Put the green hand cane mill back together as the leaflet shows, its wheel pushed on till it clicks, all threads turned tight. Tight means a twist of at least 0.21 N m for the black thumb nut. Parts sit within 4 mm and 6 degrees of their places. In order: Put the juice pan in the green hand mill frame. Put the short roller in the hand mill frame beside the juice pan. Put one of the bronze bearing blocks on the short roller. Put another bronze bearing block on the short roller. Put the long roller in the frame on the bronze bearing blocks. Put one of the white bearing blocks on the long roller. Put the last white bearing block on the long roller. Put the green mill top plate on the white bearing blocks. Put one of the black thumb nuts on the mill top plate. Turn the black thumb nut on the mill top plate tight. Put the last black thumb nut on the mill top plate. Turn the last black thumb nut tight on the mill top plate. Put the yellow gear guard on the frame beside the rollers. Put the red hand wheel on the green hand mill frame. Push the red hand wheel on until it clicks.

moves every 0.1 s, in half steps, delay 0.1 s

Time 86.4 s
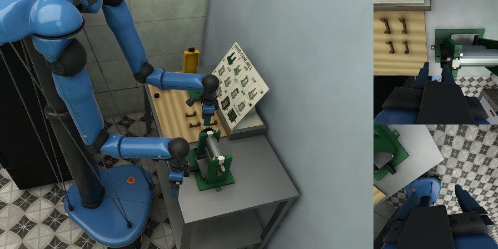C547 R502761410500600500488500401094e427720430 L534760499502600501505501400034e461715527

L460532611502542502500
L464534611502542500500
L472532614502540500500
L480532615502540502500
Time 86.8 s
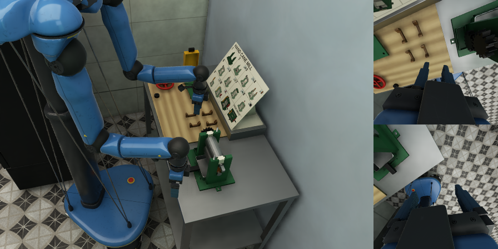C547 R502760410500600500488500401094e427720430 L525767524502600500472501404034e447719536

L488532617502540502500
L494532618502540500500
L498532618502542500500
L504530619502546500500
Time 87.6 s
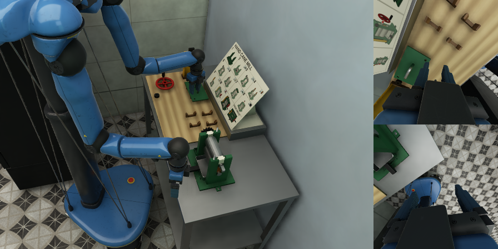C547 R502760410500600500488500401094e427720430 L524781576501600500419500441034e449718546

L520526614502540500500
L519524608502536500500
L516518588502528500500
L513512561502520500500
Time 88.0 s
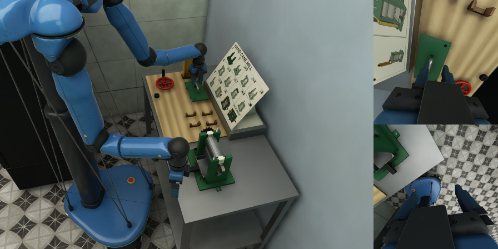C547 R502760410500600500488500401094e427720430 L528787600500600500406500466034e460714557

L507506531502510500500
hold
L500498500
hold
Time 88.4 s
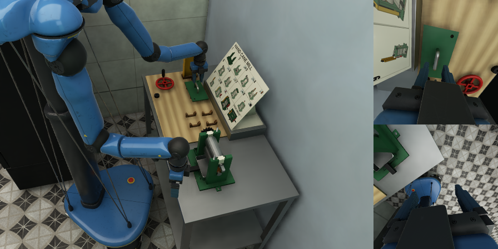C547 R502760410500600500488500401094e427720430 L530788606500600500404500472034e465711562

hold
hold
L502500502
hold
L502500500
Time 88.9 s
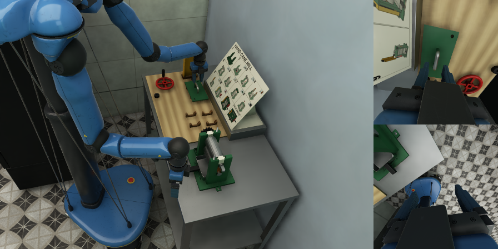C547 R502760410500600500488500401094e427720430 L530788606500600500404500472034e465711562

hold
hold
hold
L500516500500502500500
L498534498
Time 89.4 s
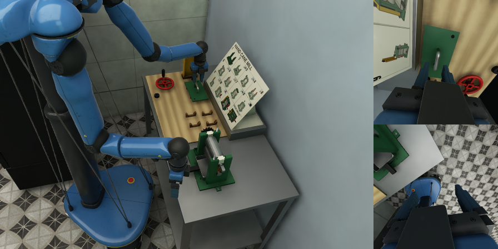C547 R502760410500600500488500401094e427720430 L530788606500600500404500472034e466710562

L498540498
L498540498
L500536498
L500530498
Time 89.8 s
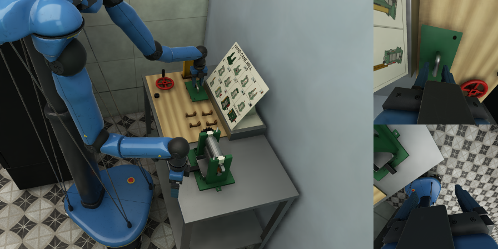C547 R502760410500600500488500401094e427720430 L530797605500600500404500473034e468709564

L498516500
L500504500
hold
L500500500500500500466
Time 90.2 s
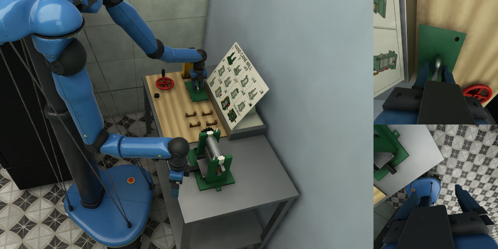C547 R502760410500600500488500401094e427720430 L530801605500600500404500473034e470708565

hold
hold
L498498500
hold
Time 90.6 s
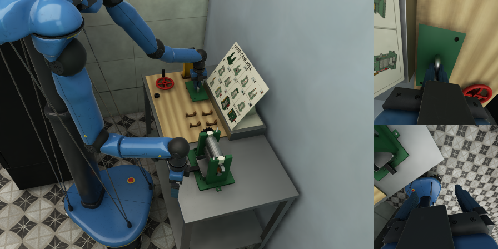C547 R502760410500600500488500401094e427720430 L530801605500600500404500473012e470708565

L500498500
L500494500
L500472500
L502448500
L500440500
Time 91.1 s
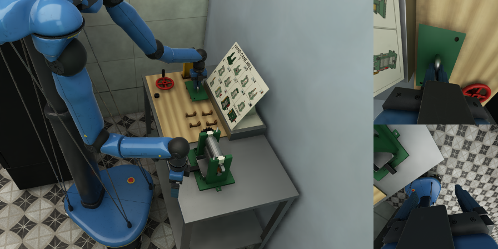C547 R502760410500600500488500401094e427720430 L530799605500600500404500473011e468709564

L498444500
L498464500
L500486500
hold
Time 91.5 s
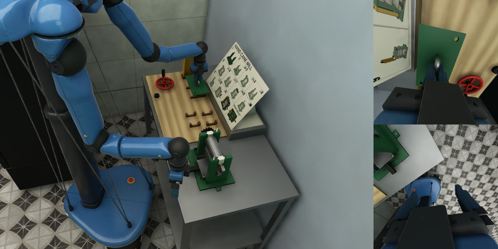C547 R502760410500600500488500401094e427720430 L530788605500600500404500473011e465711562

hold
L501466492
L502434480
L505424448
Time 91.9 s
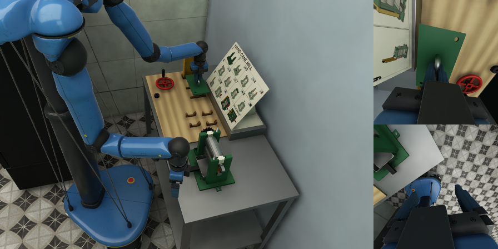C547 R502760410500600500488500401094e427720430 L530786605500600500404500473011e464711561

L508430414
L512444393
L512454385
L512460383
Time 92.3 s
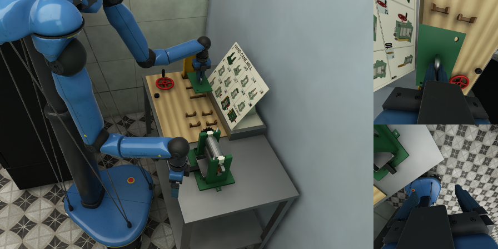C547 R502760410500600500488500401094e427720430 L532771588500600501404500473011e460715553

L512460383
L511460380
L511460380
L511460380
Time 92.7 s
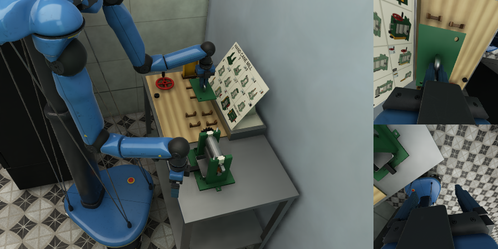C547 R502760410500600500488500401094e427720430 L534763563500600501404500473011e457716545

L513460381
L513458381
L513458381
L512460383498500496500
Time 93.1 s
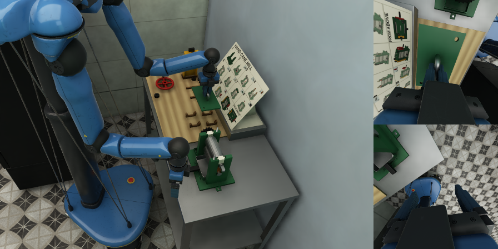C547 R502760410500600500488500401094e427720430 L537755537500600501404500473011e460716539

L515458381497500494500
L515458381495500492500
L515458381495500492500
L513458381497500494500
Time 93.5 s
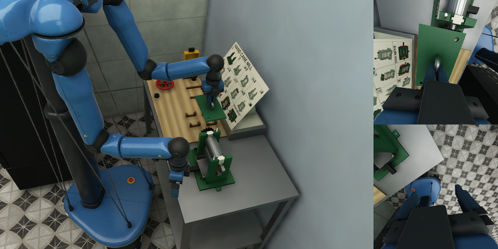C547 R502760410500600500488500401094e427720430 L540746511504600499404504473011e465713531

L513458381496500496500
L513464381498500502500
L510474382501500506500
L510506392503500508500
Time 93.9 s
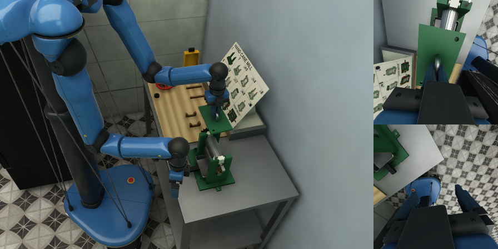C547 R502760410500600500488500401094e427720430 L543738485506600498404505472011e472708519

L506538410503502510500
L503552446
L500548480500500502500
L498528498
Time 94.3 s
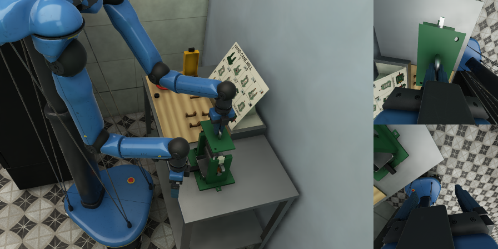C547 R502761410500600500488500401094e427720430 L545745466500600500404500473011e479700509

hold
hold
hold
L500498500
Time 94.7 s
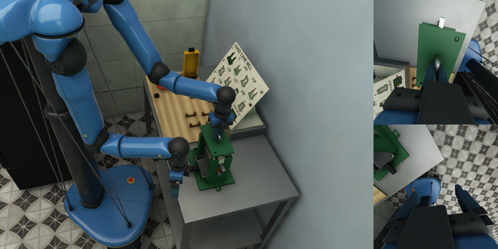C547 R502760410500600500488500401094e427720430 L545749465499600500404499473011e479701509

hold
L500500500
L500506498
L498512498
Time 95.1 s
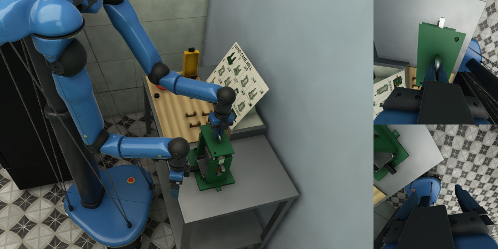C547 R502761410500600500488500401094e427720430 L545749465499600500404499473011e479701509

L498514500
L498516500
L500516500
L500516500
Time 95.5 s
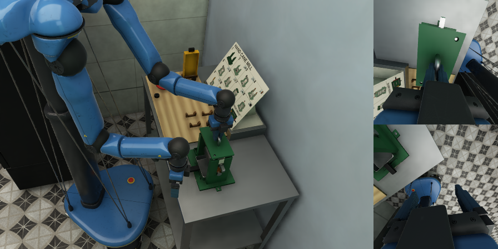C547 R502760410500600500488500401094e427720430 L545753465499600500404499473011e478701509

L500516500
L498512502
hold
hold
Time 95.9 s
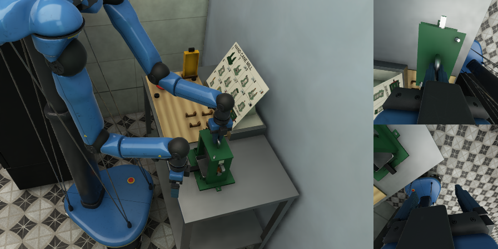C547 R502760410500600500488500401094e427720430 L545757465499600500404499473011e478701509

hold
hold
hold
L498494498
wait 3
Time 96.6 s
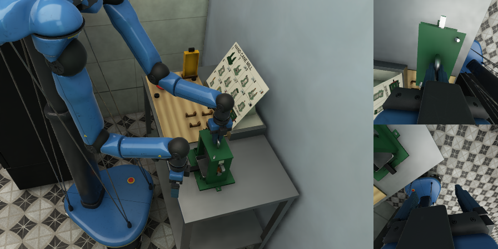C547 R502760410500600500488500401094e427720430 L545757465499600500404499473011e478701509

L498500500502500500519
hold
hold
hold
hold
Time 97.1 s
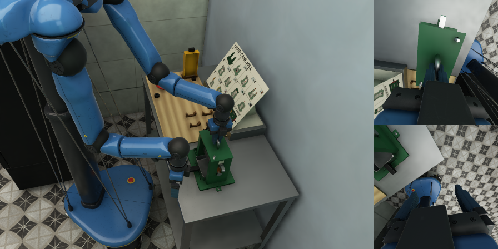C547 R502760410500600500488500401094e427720430 L545757465499600501404500473011e478701508

hold
hold
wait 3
L500500502
hold
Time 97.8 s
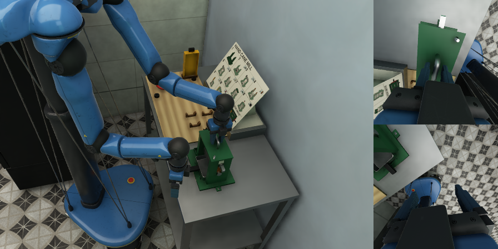C547 R502760410500600500488500401094e427720430 L545757465499600501404500473030e478701508

hold
hold
R479498484500512500500 L500468500
R455498468500524500500 L500440504500496498518
R434498454500534500500 L496440528500484498500
